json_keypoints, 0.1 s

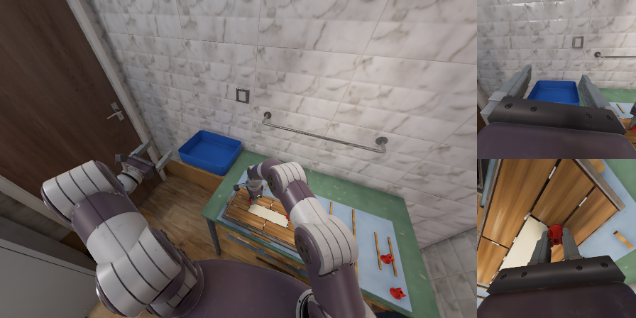R 490 31 68, 0 0 -100, 84 55 0, 26. L 443 431 400, 98 -16 7, -14 -97 -21, 94. Base. Camera 23 18 826, 70 14 -70, 19 -98 0
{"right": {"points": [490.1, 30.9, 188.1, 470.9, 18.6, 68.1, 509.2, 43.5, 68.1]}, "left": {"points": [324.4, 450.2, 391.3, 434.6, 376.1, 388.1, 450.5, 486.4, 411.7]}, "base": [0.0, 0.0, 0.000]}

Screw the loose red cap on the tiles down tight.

{"right": {"points": [490.3, 30.6, 188.2, 462.5, 13.1, 68.2, 517.9, 48.5, 68.2]}, "left": {"points": [324.6, 450.1, 391.3, 434.8, 376.0, 388.0, 450.7, 486.4, 411.7]}, "base": [-0.1, -0.2, 0.000]}
